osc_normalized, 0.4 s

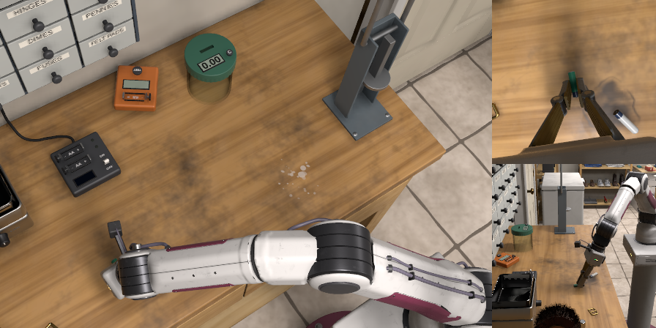R 485 513 23, 38 3 -92, 9 -100 0, 12. Camera 73 590 1319, 33 -30 -89, -56 -83 8

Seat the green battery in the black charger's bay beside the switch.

[0.007, 0.000, 0.107, -0.001, 0.001, 0.028, 0.89]
